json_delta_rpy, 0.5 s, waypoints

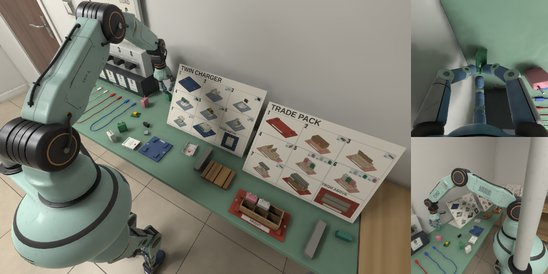R 635 171 905, 13 0 -99, -69 72 -9, 16, tips 0 -16 147, 14 8 147, -14 8 147. Base. Camera -69 -494 1537, 59 34 -73, 52 -86 2

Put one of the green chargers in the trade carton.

{"arm": {"position": {"x": 0.0, "y": 0.0, "z": 0.2}, "grip": 0.00, "thumb": {"thumb_x": 0.0, "thumb_y": 9.2, "thumb_z": 0.1}, "index": {"index_x": -8.0, "index_y": -4.2, "index_z": 0.2}, "middle": {"middle_x": 8.6, "middle_y": -5.1, "middle_z": -0.2}}, "base": {"forward": -0.2, "left": 0.1, "turn_left": 0.0}}
